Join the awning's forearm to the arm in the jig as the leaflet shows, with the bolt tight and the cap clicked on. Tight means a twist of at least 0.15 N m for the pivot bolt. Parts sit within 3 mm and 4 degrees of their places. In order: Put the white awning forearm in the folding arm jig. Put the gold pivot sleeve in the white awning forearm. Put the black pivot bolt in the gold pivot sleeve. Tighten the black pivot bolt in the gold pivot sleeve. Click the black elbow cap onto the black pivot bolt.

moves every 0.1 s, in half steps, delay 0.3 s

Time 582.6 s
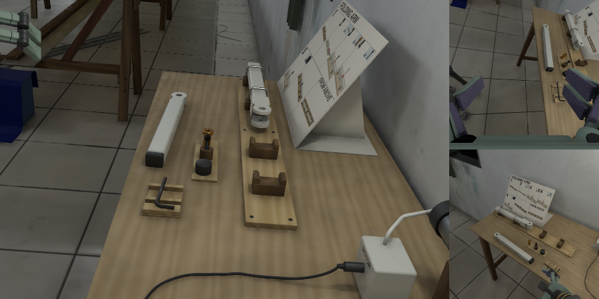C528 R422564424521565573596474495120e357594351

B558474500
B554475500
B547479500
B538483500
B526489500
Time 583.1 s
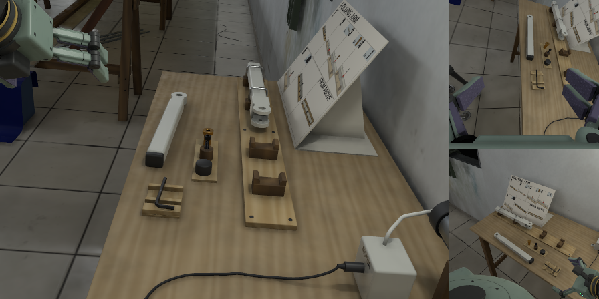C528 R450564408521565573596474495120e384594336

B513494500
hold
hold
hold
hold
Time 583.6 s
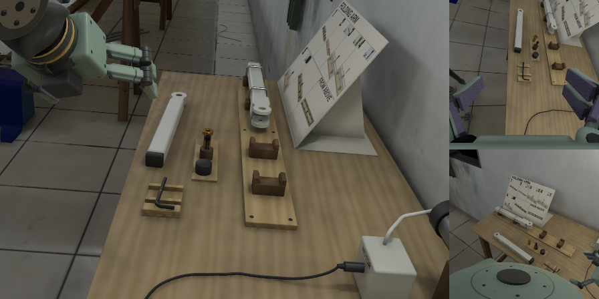C528 R465565400521565573597475495120e401594326

hold
hold
R504508521499500502460
R506516545498500506460
R510524573497500508460
R513528590496502509460
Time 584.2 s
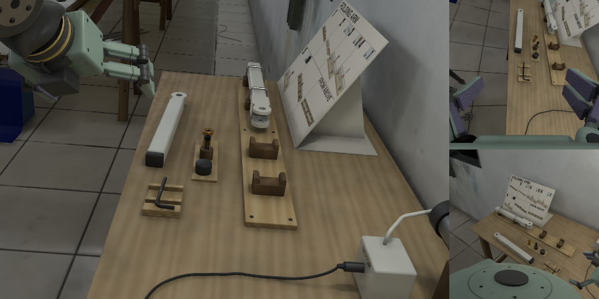C528 R464564401521565573596474495120e400594327

R514532601494502511460e536452505
R514534601494502511464e541446509
R516534602494502511500e548438513
R516534602496502509500
R515534604496502509500
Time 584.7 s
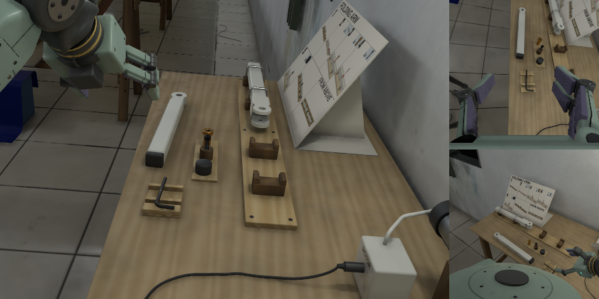C528 R467570419517569570598481495089e407586327

R515534604497502510500
R516532602496502512500
R515532604496502512500e571422551
R516532605496502509500e584438558
R516534602496502509500e606472562
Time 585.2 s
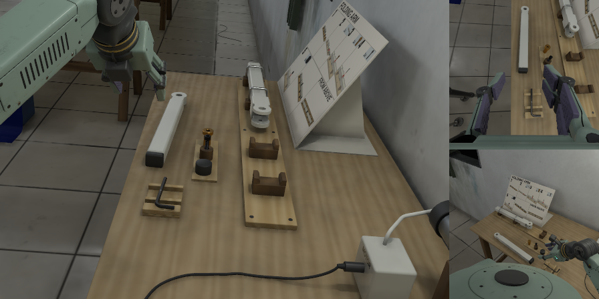C528 R470579445511574566599491494062e422570333

R516534602498502506500e622504567
R517532603500502503500e625522574
R517530603e610520580
R517532603e598518586
R515532599e581510586
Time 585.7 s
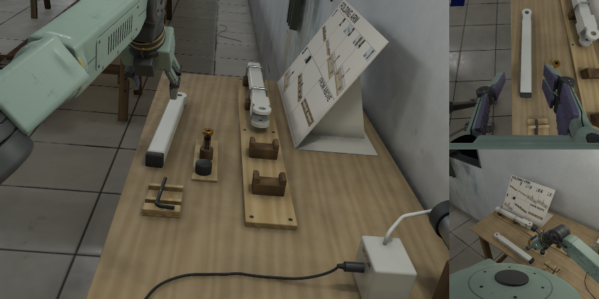C528 R474588472504578563600500494062e448558348

R513530595e575518587
R511524578e556514572
R509516554
R507508530
hold
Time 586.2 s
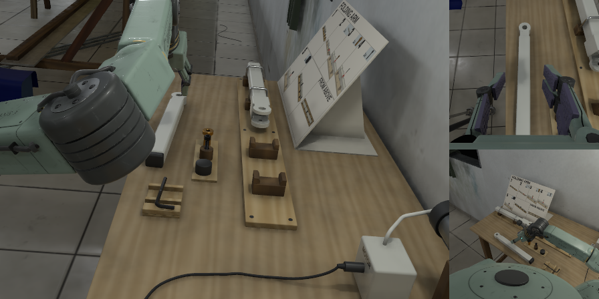C528 R478596495504578563600500494062e472563370

hold
R501498498500500500500
hold
hold
R497520500
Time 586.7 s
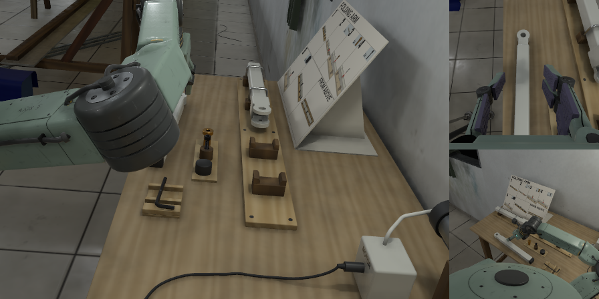C528 R479599505504578563600500493062e477563377

R497542500
R496562499500502500500
R497570498
R497568498
R498564499
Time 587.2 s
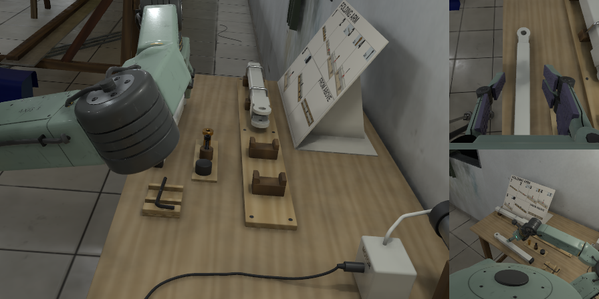C528 R479603505504578563600500493062e477564377

R500552500
R498542499
R498524499
hold
hold
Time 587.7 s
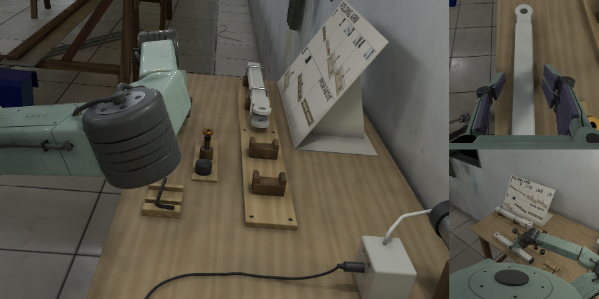C528 R479618505505578563600500492062e478569376

R500500500500500500460
R502500501500500500460
R500500500500500500460
R500500500500500500460
R500500500500500500460
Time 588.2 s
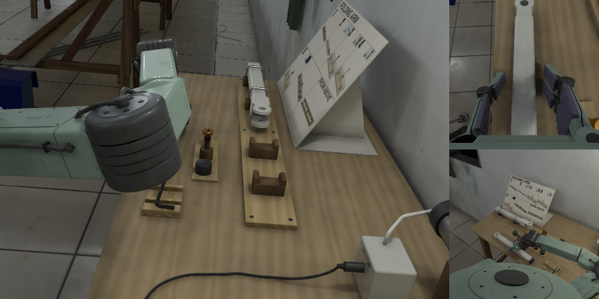C528 R478622505505578563600500492062e479570376

R500500500500500500462
hold
hold
hold
hold
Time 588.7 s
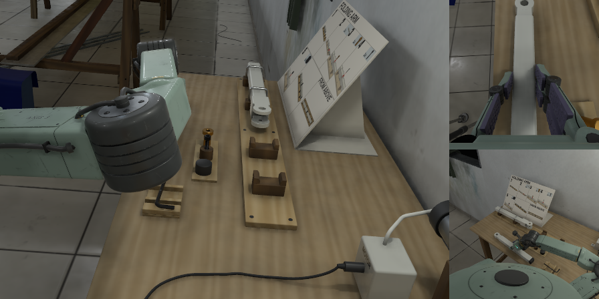C528 R478622505505578563600500492036e479570376

R500476500
R500450500
R503420500
R508408493500498500500
R526414475
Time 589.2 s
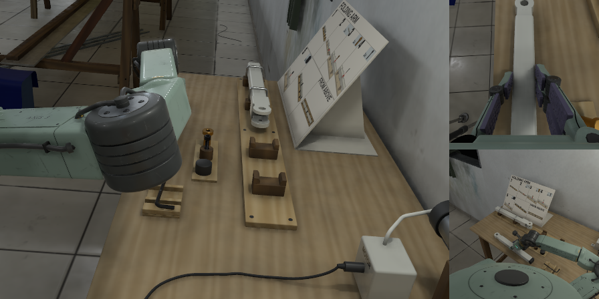C528 R478621505505578563600500492035e478569376

R547432455500496500500
R565462437
R574486428
R577500425503498500500
R578500426
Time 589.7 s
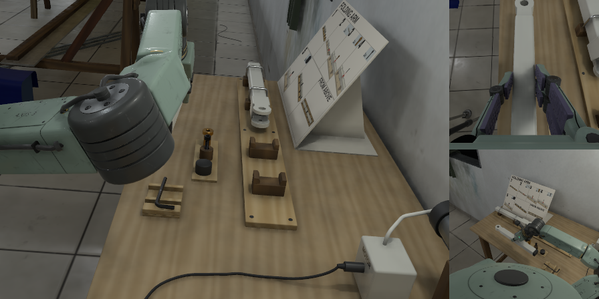C528 R482602501504578562600500493035e475566372

R579500425500498500500
R578500426
R578502423498498499500
R578502423
R575500427
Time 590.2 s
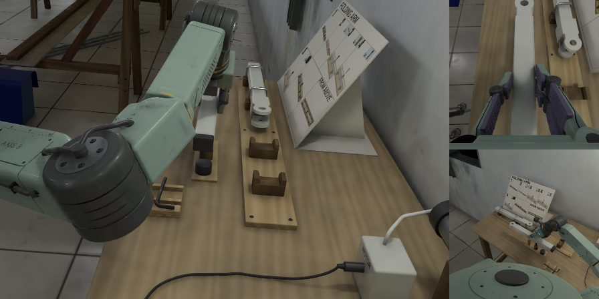C528 R502599481502577563600500496035e471577361

R573500430500498500500
R569510432
R559522442
R538534463498500499500
R518538483
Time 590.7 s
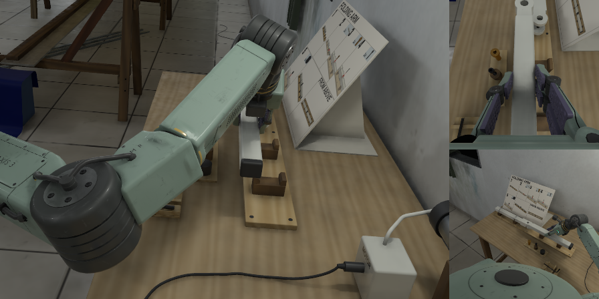C528 R522599462501577563600500498035e469584357

R505526496
R501508498
hold
hold
R500510500
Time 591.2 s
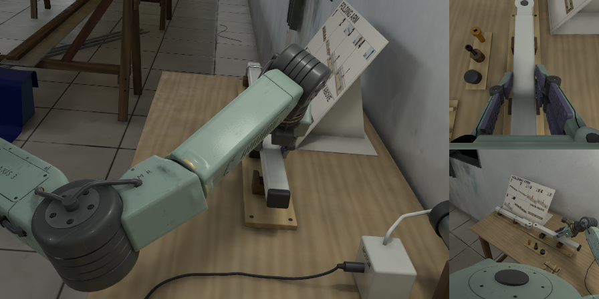C528 R531607454501578563600500499035e469589356

R500522500
R499530502
R499526502
R498516509
R500506517
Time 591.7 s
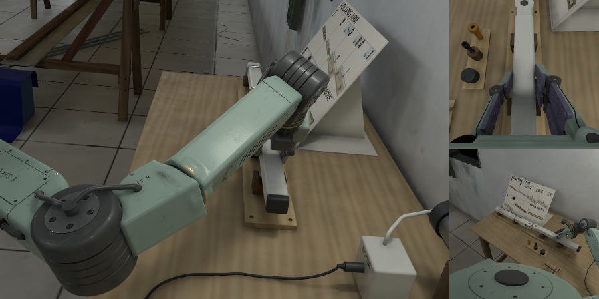C528 R531609454501578563600500499035e469591356

R499500524
R501500526
R502500531
R499500537500500500500
R499500537
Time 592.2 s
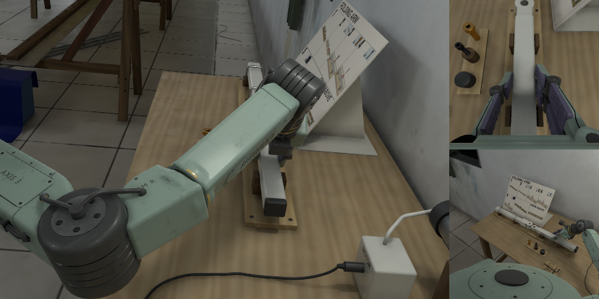C528 R531613457501578563600500499035e470592357

R499500532
R500500523
R499502514
R500502507
R500502503
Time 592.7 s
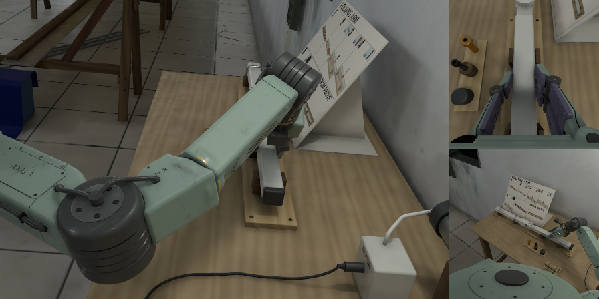C528 R531613466501578563600500499035e473591361

hold
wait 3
R500502500500500500514
hold
hold
hold
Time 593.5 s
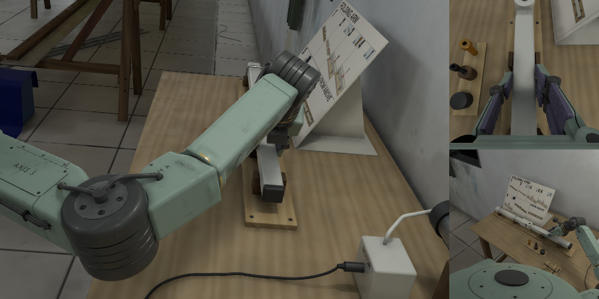C528 R531613467501578563600500499035e474591362

hold
hold
R500488500
R500466500
R495450504490500500500
R486448509477498500500
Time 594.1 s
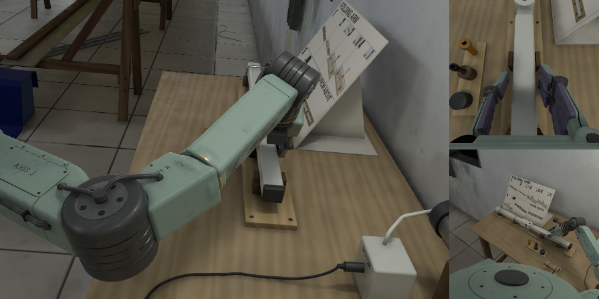C528 R531613467501578563600500499050e474591362

R468462523468498499491
R451480535466498499500
R436494545463498499500
R431502548463496499500
R427504550463496499500
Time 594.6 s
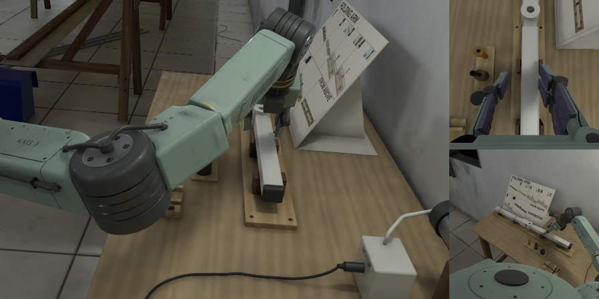C528 R528603469500585553600500500049e476578368

R426506552463498499500e523466580
R430510550466498499500e523476585
R440518543466498499500e521482586
R457522527470498500500e517492570
R476524515480498500500e518512549
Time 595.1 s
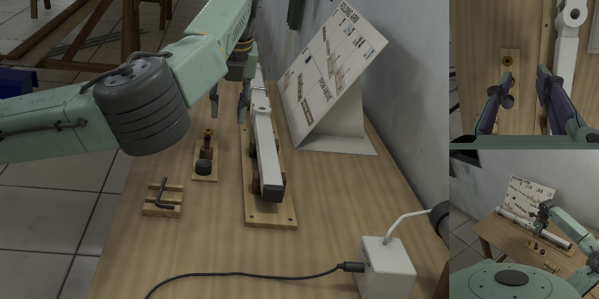C528 R510603481500597522600499502041e480562385

R494522505489498502500e514518525
Re507512510
R500502500498500499500
hold
R500500500500500500500
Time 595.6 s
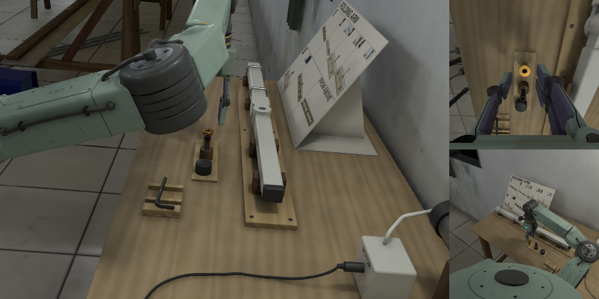C528 R501609488500600500600500504041e484562400

R500508500
R500524500
R502534501
R500536500
R500526500
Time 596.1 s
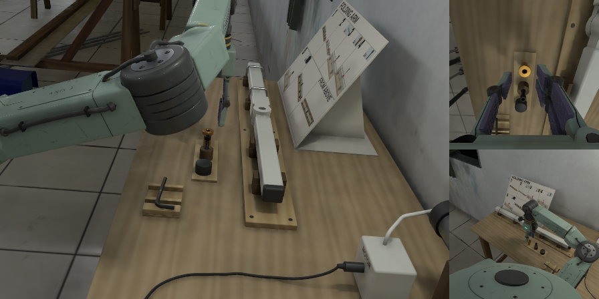C528 R501610488500600500600500504041e485563400

R500512500
hold
R500502500
R500502500500500500460
R500500500
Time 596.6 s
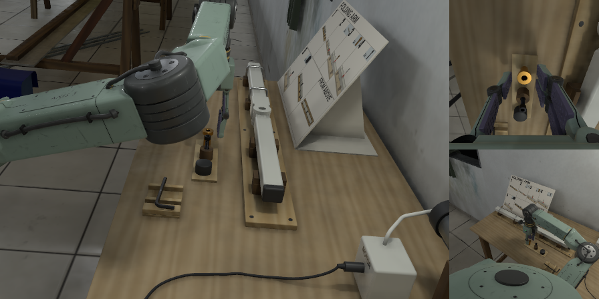C528 R501616488500600500600500504041e486566400

hold
hold
hold
hold
hold
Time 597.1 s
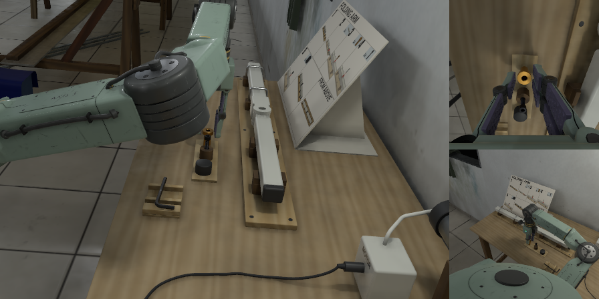C528 R501616488500600500600500504024e486566400

hold
hold
hold
R500476500
R500450500
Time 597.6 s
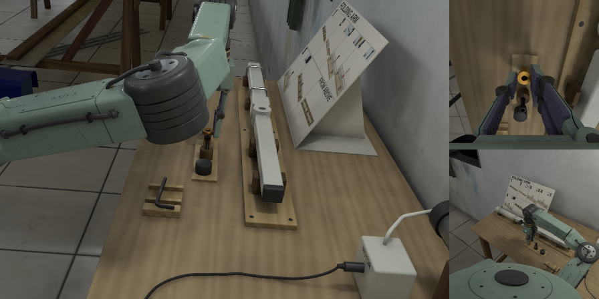C528 R501616488500600500600500504022e486566400

R503422502
R510412507
R536418525
R562442544
R584470558
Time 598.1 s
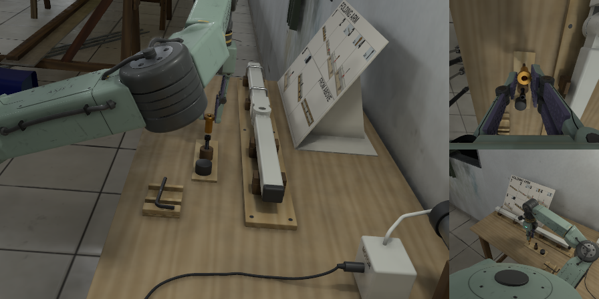C528 R501605488500600500600500504022e484562401

R590490563
R592502564
R587506561
R566518545
R540524527
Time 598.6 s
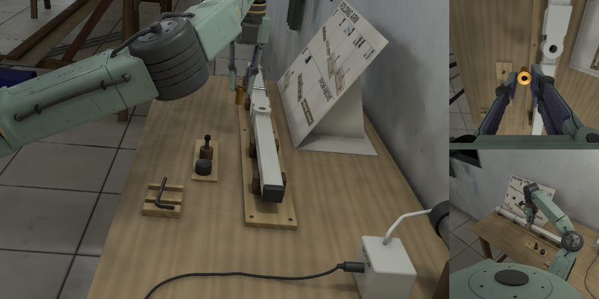C528 R519594501499600500600501504022e484558419

R520520513
hold
hold
hold
R500506500
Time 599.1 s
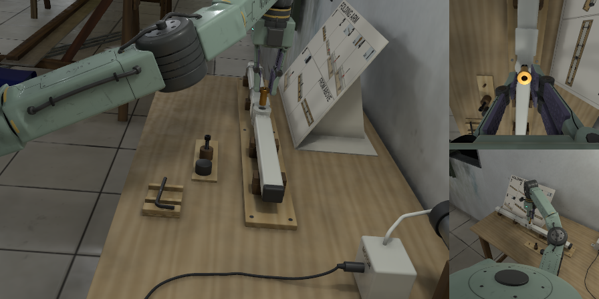C528 R531598509500600500600500504022e484562436

R501510498502498501500
R501514498
R501514498
R500516500
R500516500
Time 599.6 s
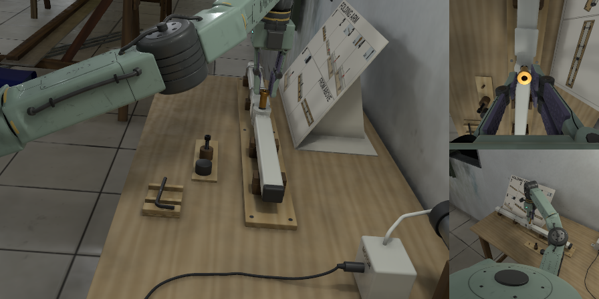C528 R531599509500600500600500505022e484563436

R500520500
R500522500
R499526502
R499526502
R500516500
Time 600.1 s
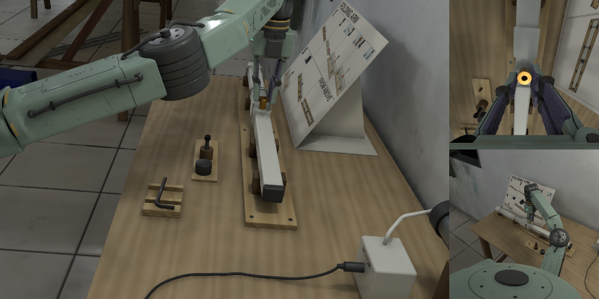C528 R531604509500600501600500505022e485565434

hold
hold
R500502500500500500514
R500502500500500500512
R500502500
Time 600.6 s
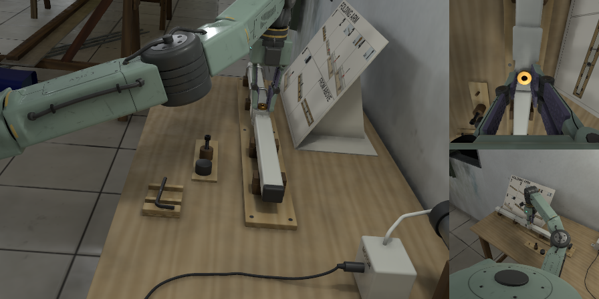C528 R531608509500600501600500505022e486567433

hold
hold
hold
R500494497500496500500
R498478496500490500500
R492468491500472500496
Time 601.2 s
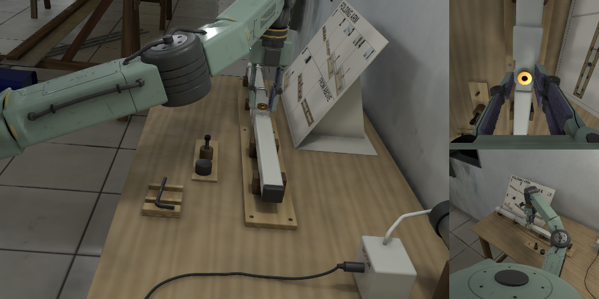C528 R531608509500600501600500505034e486567433

R483470482500444500500
R474480468500424500500
R464486458500418500500
R457492450500416500500
R454498448499418502500
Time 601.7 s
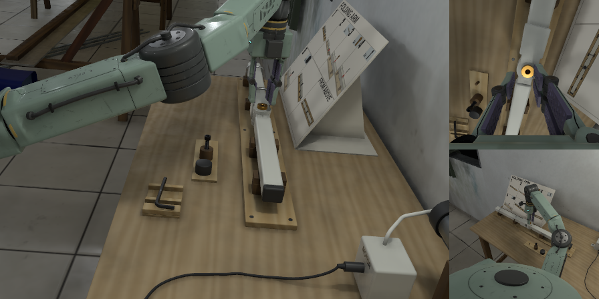C528 R529603507500600500597500526030e486565431

R454502445499416502500
R455502446499416502500
R454502445499416502500
R453502447499416502500e494506438
R454506448499416502500e489496439
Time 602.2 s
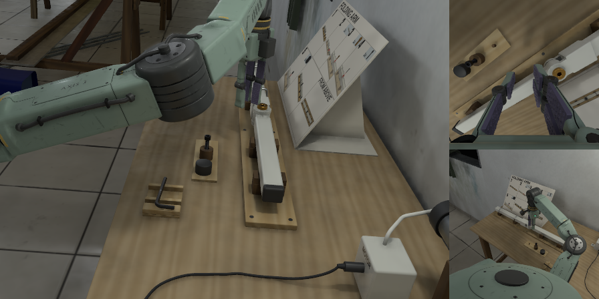C528 R519601495500600500554499584030e487565413

R454508448499416502500e489502442
R459510451499416502500e485498446
R467514460499416502500e487500455
R474518471499430502500e492508467
R482524481499454502500
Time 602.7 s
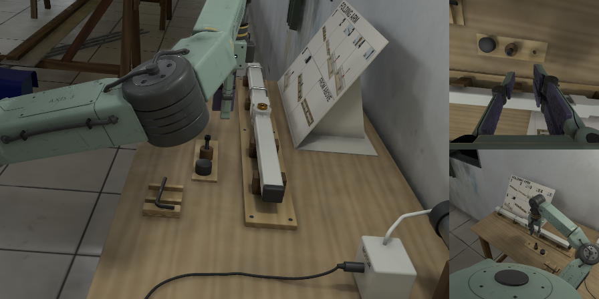C528 R507602481501600500482500598030e485566397

R491520488499480502500
R496512495
hold
R499500502500500500500
hold
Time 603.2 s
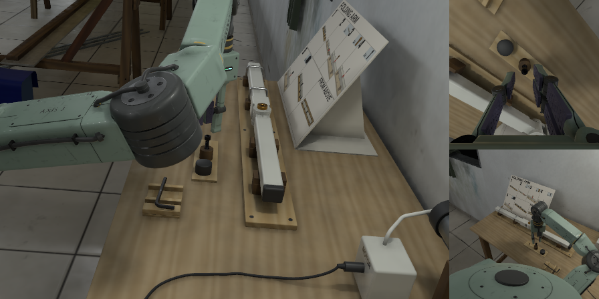C528 R501607474500600500436500577030e484569389

R502506501
R502516501
R500524500
R500526500
R500520500
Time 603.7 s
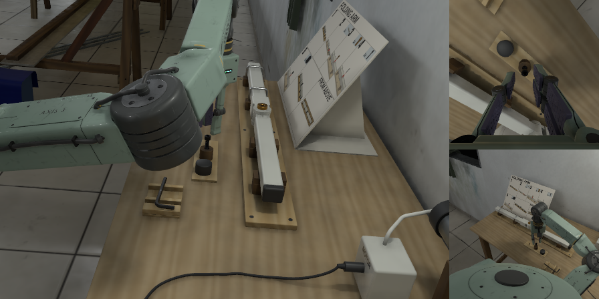C528 R501608474500600500436500577030e484569388

hold
hold
hold
R500500500500500500470
hold
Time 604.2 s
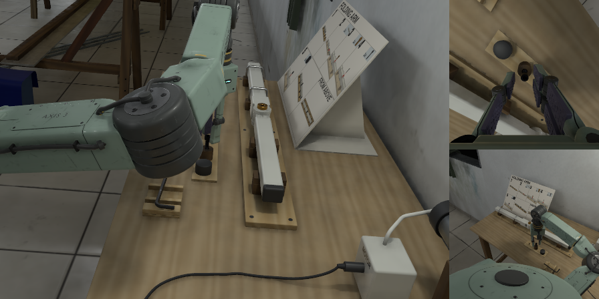C528 R501612474500600500436500577030e484572388

hold
hold
hold
hold
hold
hold
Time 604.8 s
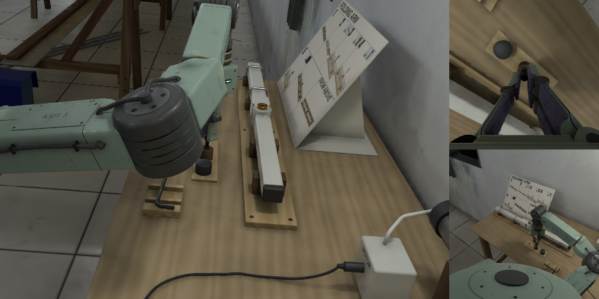C528 R501612474500600500436500577011e484572388

hold
hold
R500476500
R500450500
R499422502
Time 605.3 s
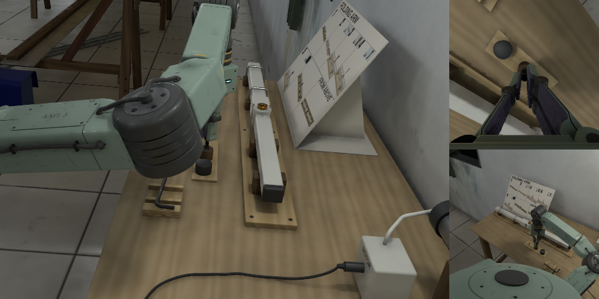C528 R501612474500600500436500577009e484572388

R504414505500502500500
R522412524500504500500
R542428547500504500500
R560458570500504500500
R570484583500504500500
